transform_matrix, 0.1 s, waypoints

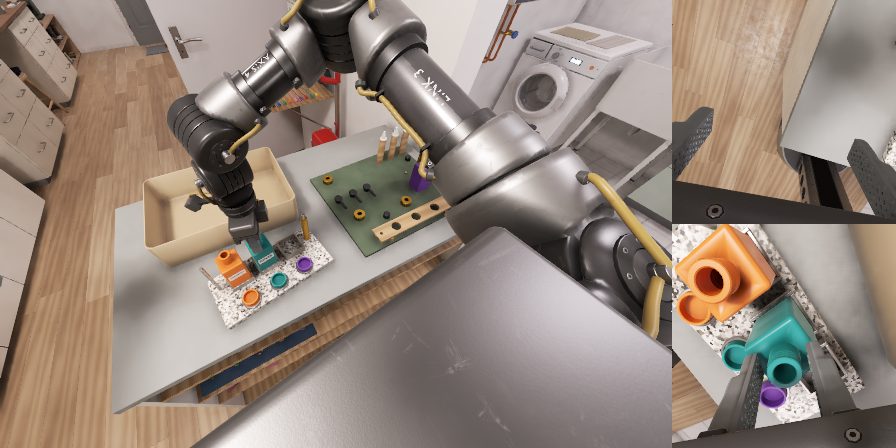R 476 -63 127, 0 0 -100, 94 -33 0, 36. L 523 357 268, 0 0 -100, 0 -100 0, 110. Base. Head -34 53. Camera 112 -41 604, 50 -34 -80, -56 -83 0
right matrix: 0.333 0.943 0.001 0.476 0.943 -0.333 0.000 -0.063 0.000 0.001 -1.000 0.127; gripper: 0.036
left matrix: 1.000 0.000 -0.001 0.523 0.000 -1.000 0.000 0.357 -0.001 0.000 -1.000 0.268; gripper: 0.110
base: 0.000 0.000 0.000
head: -0.596 0.922

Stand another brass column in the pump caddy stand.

right matrix: 0.336 0.942 0.003 0.476 0.942 -0.336 0.001 -0.065 0.002 0.002 -1.000 0.142
left matrix: 1.000 0.000 0.000 0.522 0.000 -1.000 0.000 0.357 0.000 0.000 -1.000 0.267
head: -0.584 0.918
